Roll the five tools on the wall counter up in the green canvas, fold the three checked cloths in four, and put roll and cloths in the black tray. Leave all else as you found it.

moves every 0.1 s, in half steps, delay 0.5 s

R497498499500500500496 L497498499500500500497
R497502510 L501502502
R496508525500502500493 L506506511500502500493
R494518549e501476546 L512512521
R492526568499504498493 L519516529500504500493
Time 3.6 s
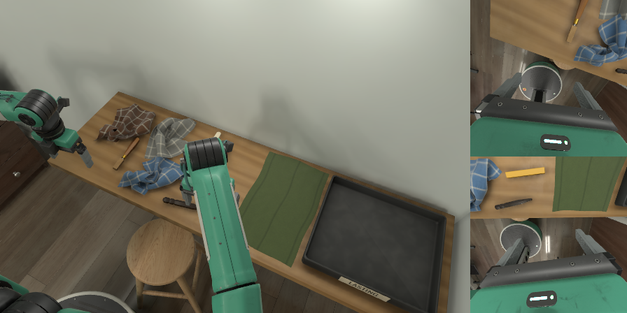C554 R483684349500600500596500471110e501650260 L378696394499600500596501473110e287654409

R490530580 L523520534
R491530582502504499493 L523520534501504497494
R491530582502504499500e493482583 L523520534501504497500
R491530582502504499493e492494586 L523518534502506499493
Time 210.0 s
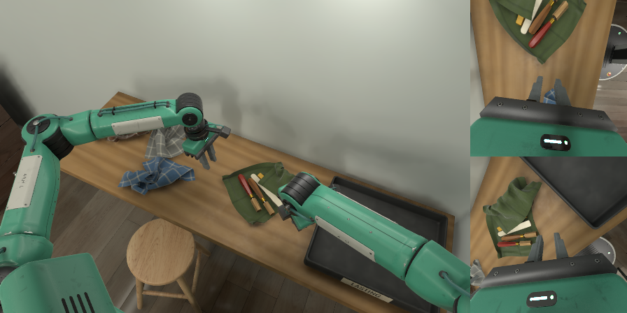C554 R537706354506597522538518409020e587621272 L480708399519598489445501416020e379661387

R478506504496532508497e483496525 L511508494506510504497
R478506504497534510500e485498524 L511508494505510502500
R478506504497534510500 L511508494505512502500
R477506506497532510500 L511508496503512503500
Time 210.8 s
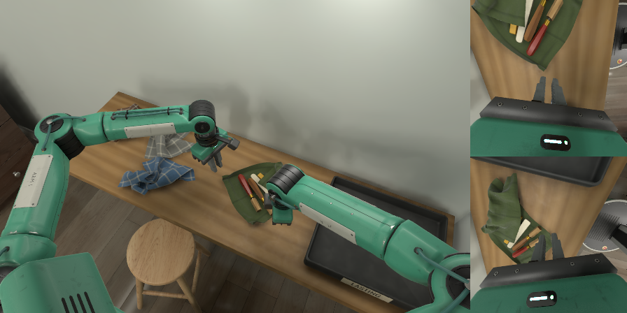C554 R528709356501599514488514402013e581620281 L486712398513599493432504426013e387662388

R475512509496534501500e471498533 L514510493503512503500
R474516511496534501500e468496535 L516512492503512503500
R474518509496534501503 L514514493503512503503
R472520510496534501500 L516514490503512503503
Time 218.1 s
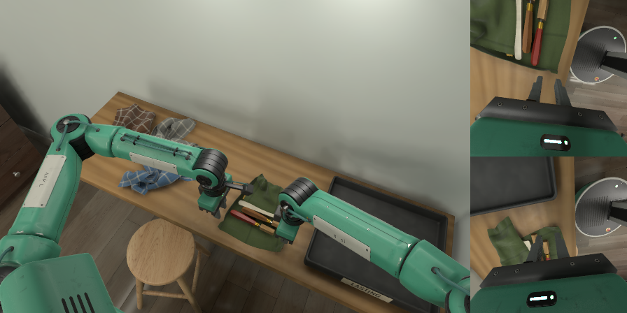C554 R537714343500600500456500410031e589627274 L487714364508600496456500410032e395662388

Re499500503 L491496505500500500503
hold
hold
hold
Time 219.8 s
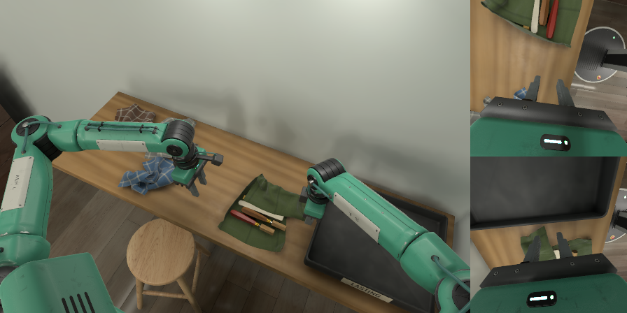C554 R553718360500600499465500407034e589634279 L473708377516598492456500410035e372662386

R499520503e494508513
R499518498502498499500
R499514498
R499510498
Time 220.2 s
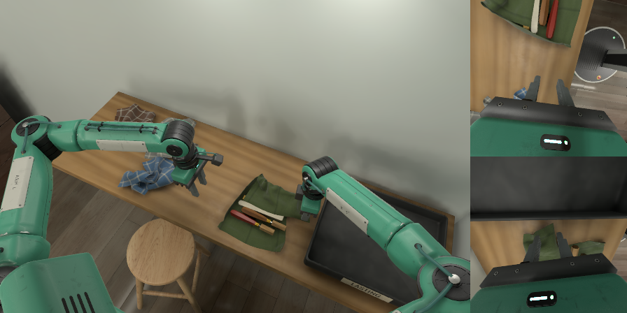C554 R552725366500600500472500404033e587638285 L473708377516598492456500410035e372662386

R499506498
R499504498
hold
hold
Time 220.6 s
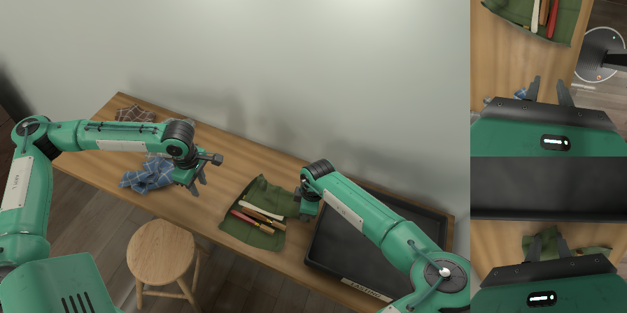C554 R552730367500600500476500403031e586640287 L473708377516598492456500410035e372662386

R499502498500500500497
R500502500
R500502500500500500497
R501502502
R501502502498500501497
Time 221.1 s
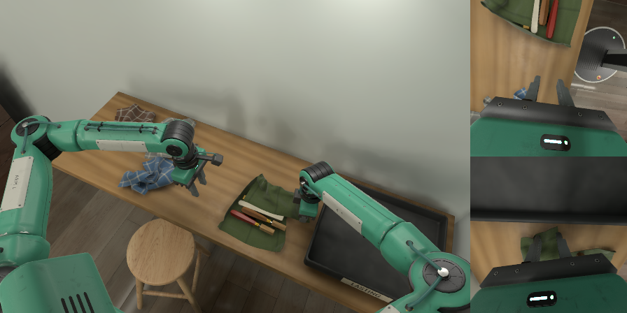C554 R552731367500600500476500403031e586641287 L473708377516598492456500410035e372662386

hold
R500502500500500500497
R501502502
R501502502500500500497
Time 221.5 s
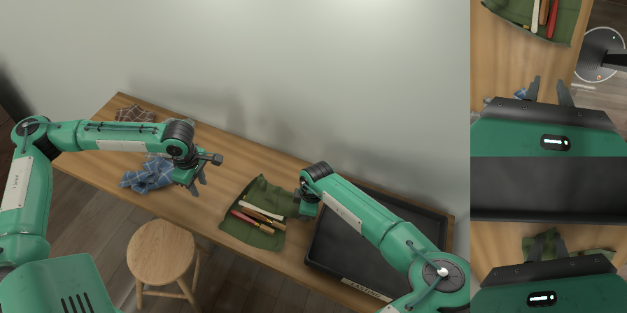C554 R552731368500600500476500403025e586641287 L473708377516598492456500410035e372662386

hold
R498502501500500500497
hold
R500502500500500500497
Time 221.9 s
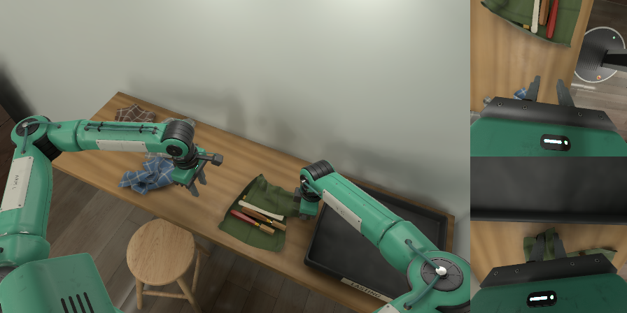C554 R552731368500600500476500403019e586641288 L473708377516598492456500410035e372662386

hold
R499502498500500500497
hold
R499502498499500498497
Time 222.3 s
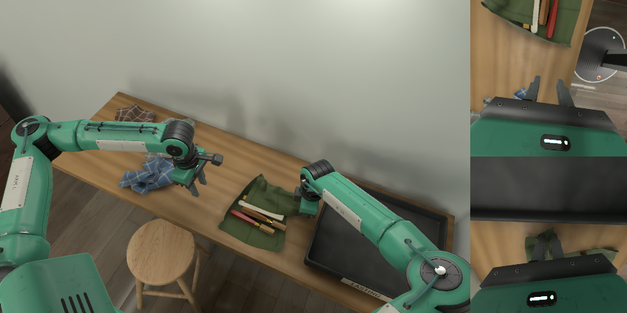C554 R552731369500600500476500403013e585641288 L473708377516598492456500410035e372662386

R499500498
R499494498
R499488498500502500500
R500476500501504502500
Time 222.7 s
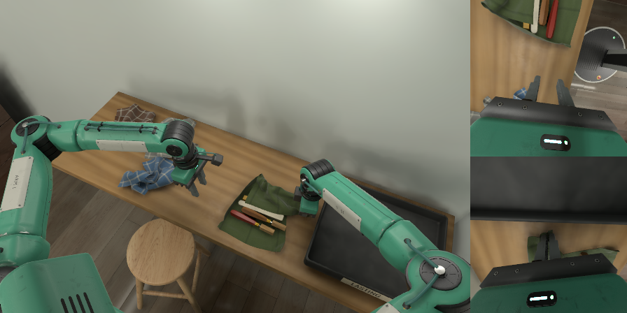C554 R552731369500600500476500403005e585641288 L473708377516598492456500410035e372662386

R499468503500504500507
R500464506500504500500
R501466508
R501466510498504501500
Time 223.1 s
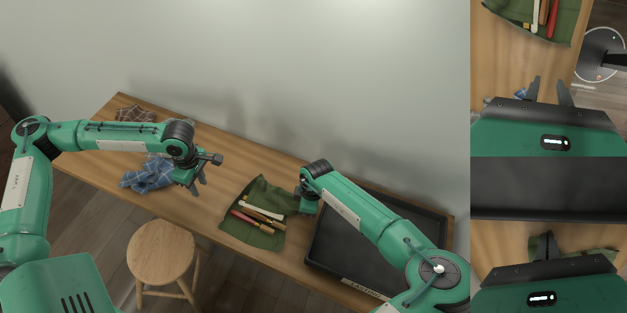C554 R552731369500600500476500403003e585641289 L473708377516598492456500410035e372662386

R501466510496506501500
R502464516494506502500
R503462520492506503500
R504464524492508503500
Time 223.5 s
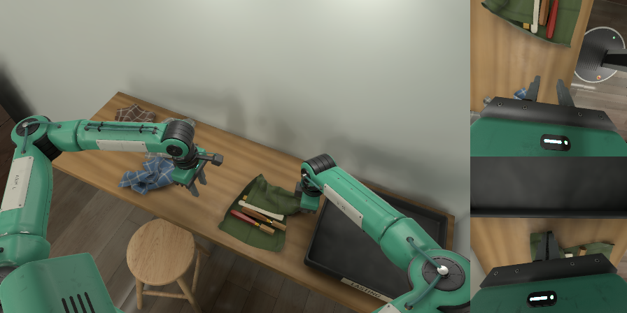C554 R552726370500600500474500403003e585639288 L473708377516598492456500410035e372662386

R505466526492508503500
R505468528495506504500
R506472530495506504500e473502533
R509478531494508502500e468502537
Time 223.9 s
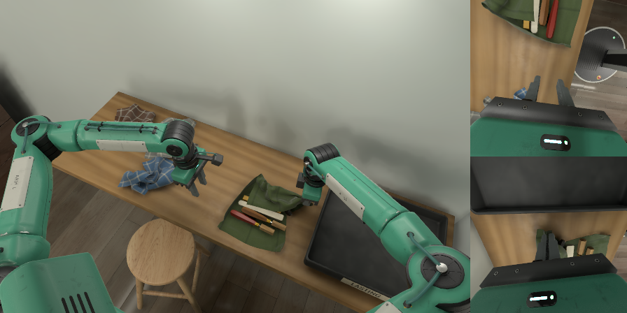C554 R553719373499600497471497404003e583637290 L473708377516598492456500410035e372662386

R508480529496510499500
R508484529496510499500
R507486527498508501500
R505490521498506501500
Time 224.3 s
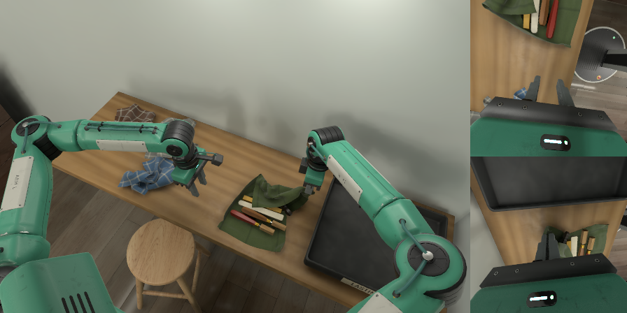C554 R554712379496600492466491406003e579636294 L473708377516598492456500410035e372662386

R503492514
R502496506499502498500
hold
R499498496500502500500
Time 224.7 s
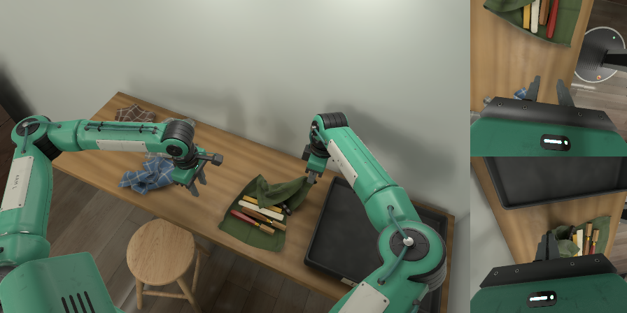C554 R556708386495599488460487409003e574636301 L473708377516598492456500410035e372662386

R499498496
L499498498
hold
hold
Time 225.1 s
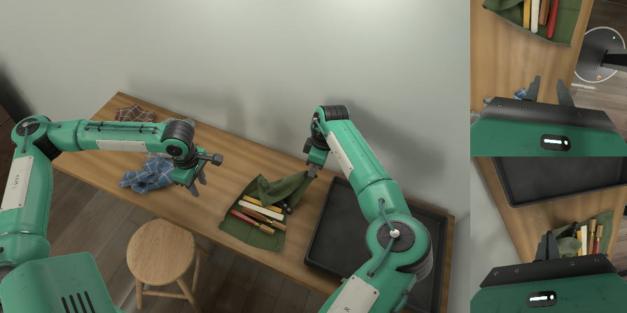C554 R557706390494599488457486411003e571638304 L473708377516598492456500410035e372662386

R501500497
R503500497
hold
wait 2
R503504503506500498500
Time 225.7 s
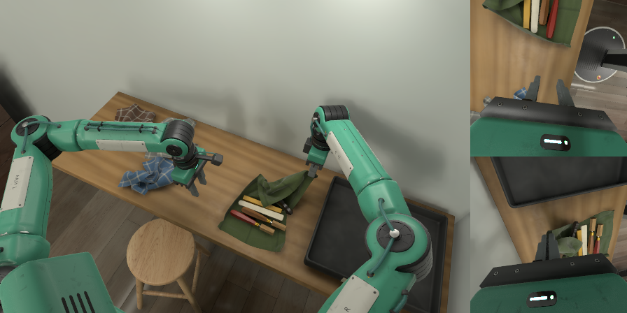C554 R557707390494599487457486411003e571638304 L473708377516598492456500410035e372662386

R506510511511500494500
R511518519518500491500
R516524526524500490500
R516526528527500486500
R514526527527500486500
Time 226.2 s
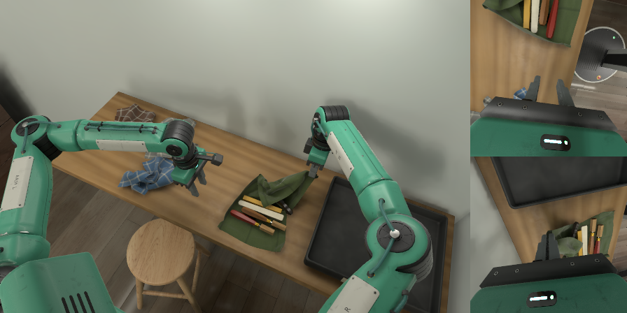C554 R557707389494599487457486411003e571638304 L473708377516598492456500410035e372662386

R512524523525500487500
R511526519524500490500
R510526518520498491500
R510526516514498493500
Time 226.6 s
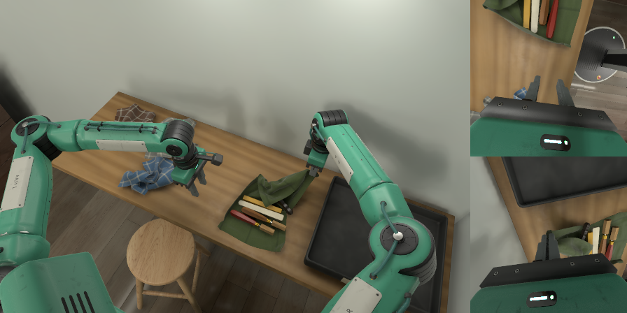C554 R559711394499600499456499410003e572638302 L473708377516598492456500410035e372662386

R507524514513500493500
R505524513513500493500
R507522513513500493500e496508506
R506522511513500493500e494508508
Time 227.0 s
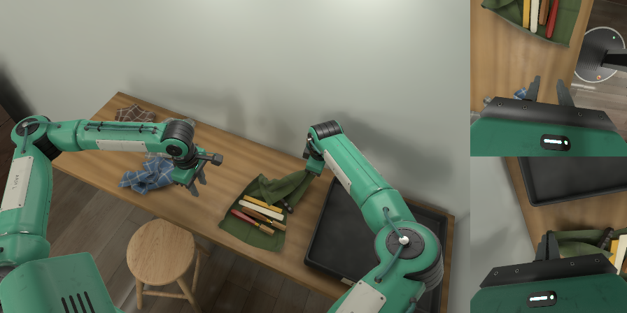C554 R562717399509598517457519412003e575639300 L473708377516598492456500410035e372662386

R505520507513500495500
R502518506511500496500
R503512503508500497500
R501508502505500496500
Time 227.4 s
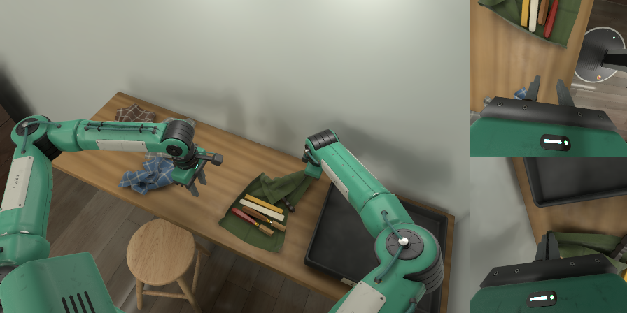C554 R564723403514595528459531414003e575641301 L473708377516598492456500410035e372662386

hold
R499500498
hold
hold
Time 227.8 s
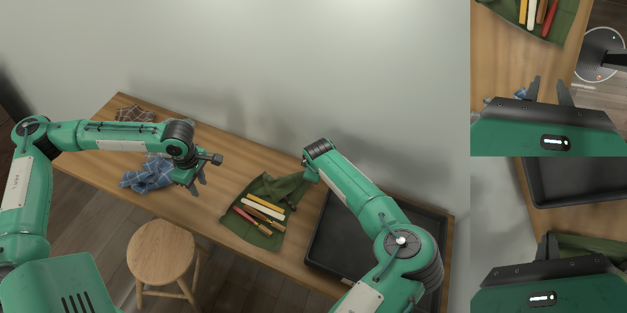C554 R565727405517592535460538417003e575642301 L473708377516598492456500410035e372662386

hold
R501498497500500500513
hold
hold
hold
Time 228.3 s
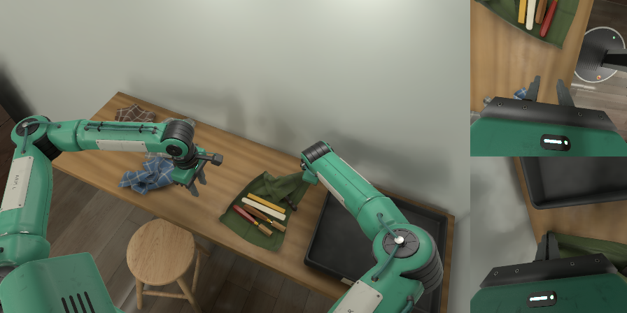C554 R565729405518591537461541418003e575642301 L473708377516598492456500410035e372662386

hold
hold
hold
R500494500502500499500
R501490504504500499503
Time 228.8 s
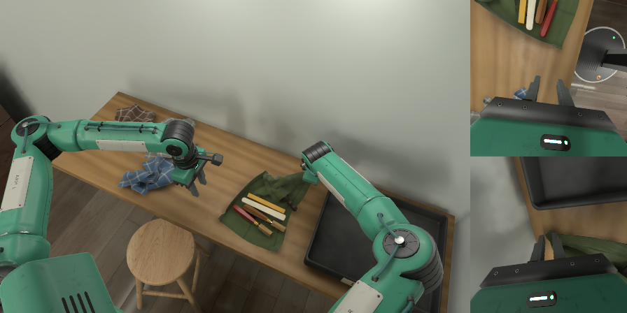C554 R565729405518591537461541418016e575642301 L473708377516598492456500410035e372662386

R501482504
R501474502
R499462496497502503500
R496454489494504506503
R492452484492504507500
R490460476489506506500
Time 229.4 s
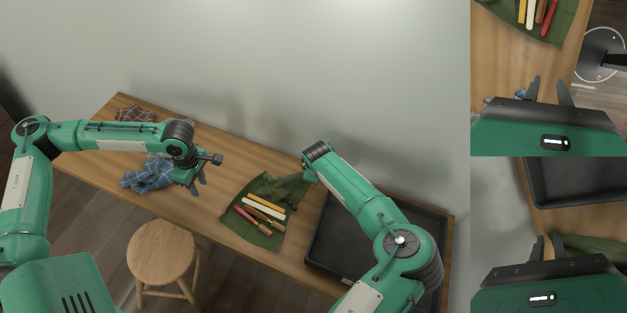C554 R565728406518591538461542418019e575642301 L473708377516598492456500410035e372662386

R485470469488512508500
R480484462487518511503
R473492448486522514500e500484494
R467494435484524514500
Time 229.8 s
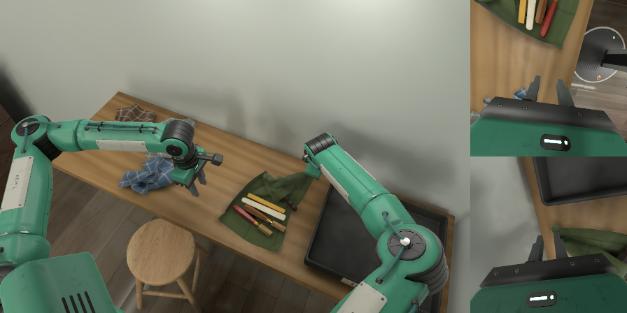C554 R565719405516593534458538418022e576638299 L473708377516598492456500410035e372662386

R461494425484526514500
R455496420484526514503
R455498420484524514500
R455502425486524514500
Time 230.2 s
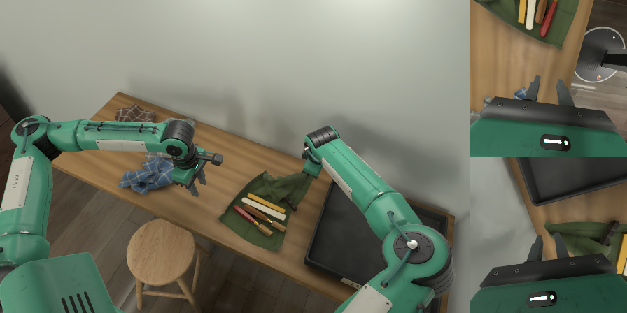C554 R562715399513596525448528419025e576635298 L473708377516598492456500410035e372662386

R458514434487524511500
R462526446487520507500e500500500
R469528460491516505500e496502508
R476522473495512504500
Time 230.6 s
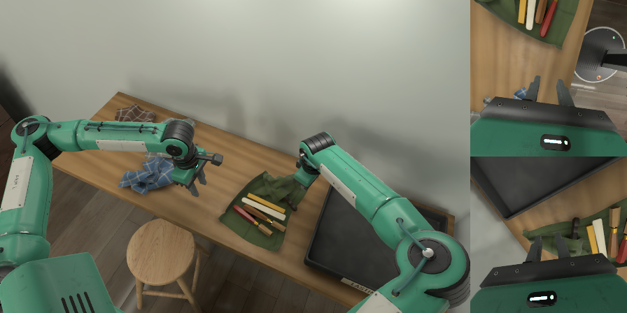C554 R553714383507599512432513428028e578631293 L473708377516598492456500410035e372662386

R486512484496506501500
R495504493
hold
hold
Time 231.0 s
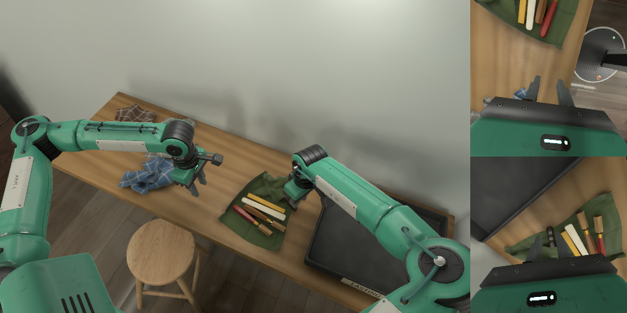C554 R545718370501600502421502439028e580629289 L473708377516598492456500410035e372662386

R501500502 L524502507498500494496
R502504506500498500500 L551506518496500489492
R505508513500496500500 L581510531492500484493
R508510516500496500500 L596512538491500480492
R505510515500496500500 L598516538490500478493
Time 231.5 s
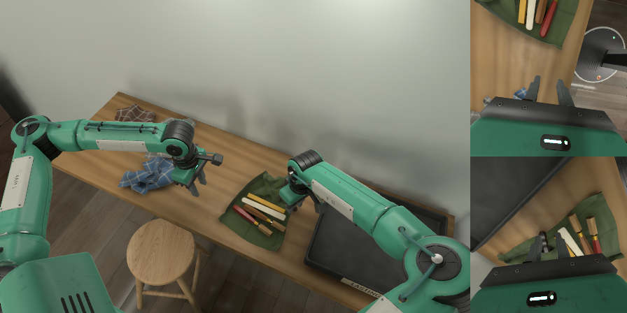C554 R543721368500600500418500442028e580629290 L473708377516598492456500410035e372662386

R504510511500496500500 L590516532490500476492
R503508508500496500500 L574516525490500476493
R501508504502496499500 L557516518490498478500
R498508501 L542518511495498485500e523524498
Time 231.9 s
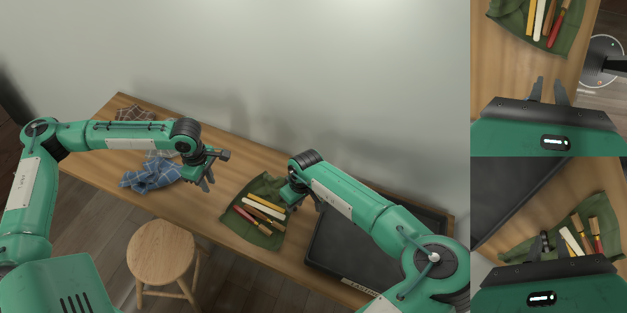C554 R543722370500600500419500441028e579631292 L485710382524596488456500410019e381666388

R499508498 L532520506
R499508498 L527520505501500496500
R499508498 L525520504499500496500
R497508499 L522522503499500496503
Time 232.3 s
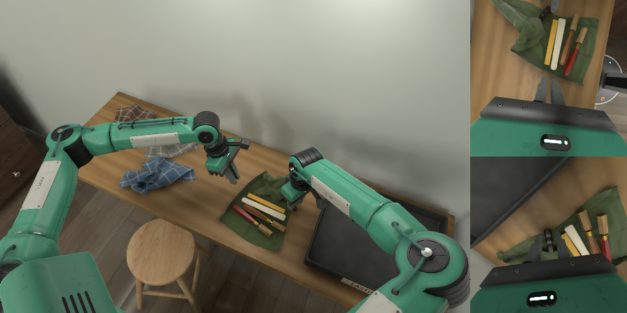C554 R545724373500600499421500439028e579633293 L502714388537591481456499410010e389672388

R497508499 L520524503499500496503
R499508498 L518524502499500496495
R499508498 L515524501
R499508498 L513524500499500498500
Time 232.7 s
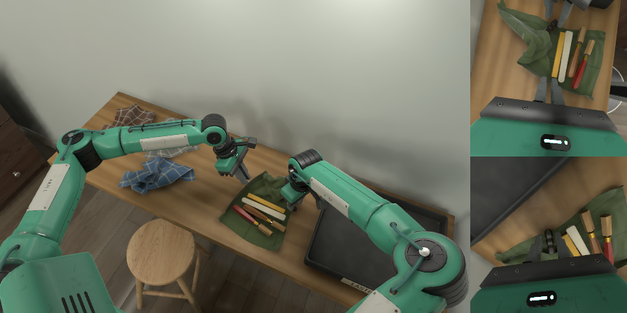C554 R545726373500600500421500438028e579634294 L509718390544588479456500410010e393676388

R499506498 L509524501499500498500
R499506498 L506524500499500496500
R499504498 L504520499
R499504498 L501514497
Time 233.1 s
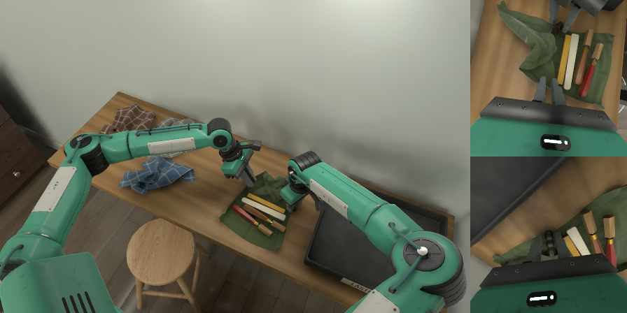C554 R545729373500600500421500438028e579636294 L514724391546586477456500410005e398681387

L499510498499500498497
hold
L499500498500498500505
hold
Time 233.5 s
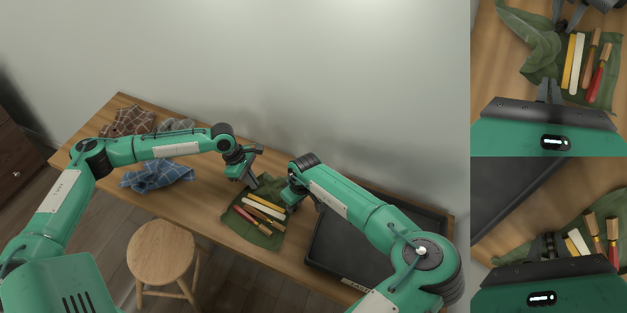C554 R545730373500600500421500438028e579636295 L516729392547585477456500410005e399684386

hold
hold
hold
hold
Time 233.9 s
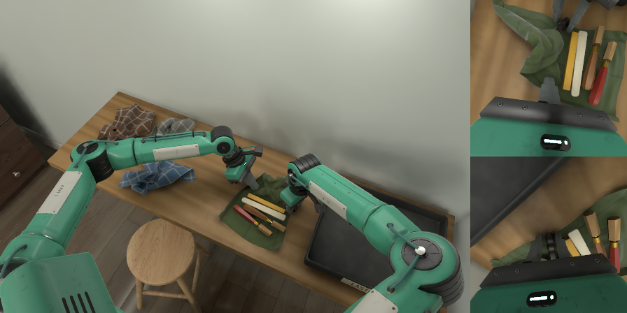C554 R545731373500600500421500438028e579637295 L517731391548584476456500410000e399686386

R499498498500500500495
hold
R499498498500500500495
hold
R497498499500500500495
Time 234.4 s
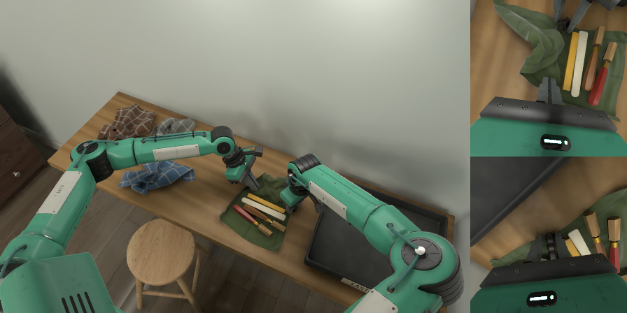C554 R545731373500600500421500438028e579637295 L517731391548585477457500410004e399685386

hold
hold
hold
R499498498500500500495
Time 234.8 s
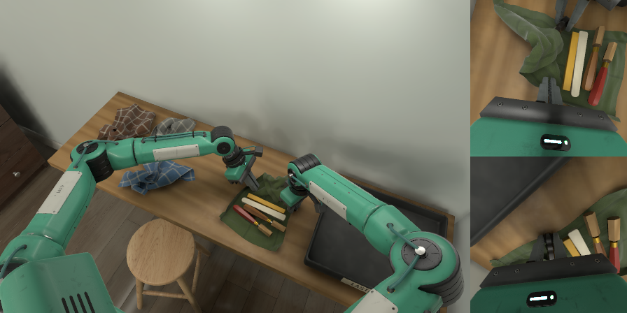C554 R545731373500600500421500438020e579637295 L517731391548585477457500410004e399685386

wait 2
R502498495
R504498492
R507498489
R508496487
R509496484
R511496483
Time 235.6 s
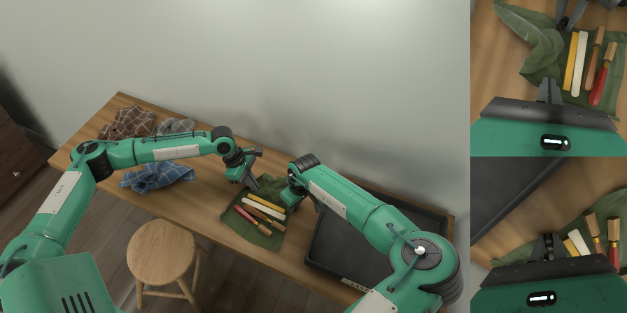C554 R544731373500600500421500438018e579637295 L517731391548585477457500410004e399685386

R509496484500502500500
R509496484
R509496484
R512496485
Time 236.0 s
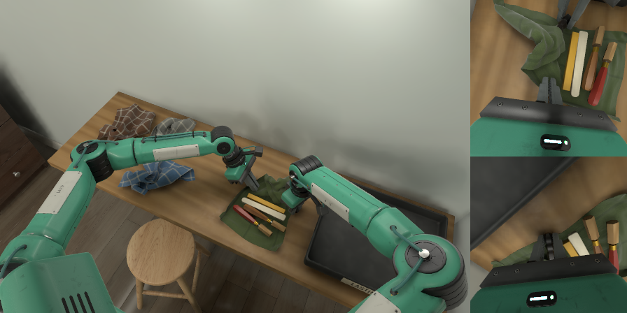C554 R546731371500600500422500438018e581636292 L517731391548585477457500410004e399685386

R509498484
R509498484
R511496483500502500500e514516486
R512496485e518522485 Le503496501
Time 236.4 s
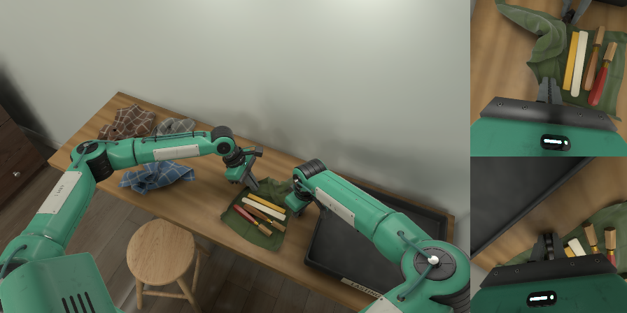C554 R548730368500600500421501439018e582636290 L517731391548585477457500410004e399685386

R510498486
R509496488
R505496490
R504496492
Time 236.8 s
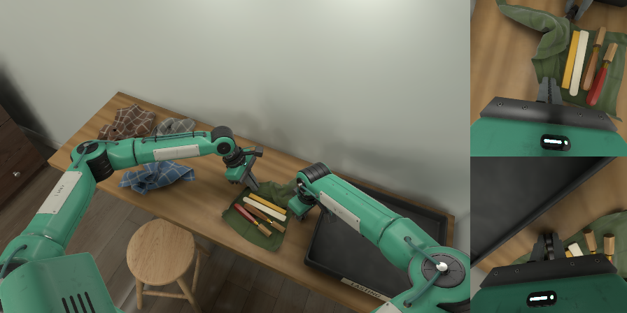C554 R550730365500600500421501439018e585636286 L517731391548584477457500410004e399686386

hold
hold
hold
hold
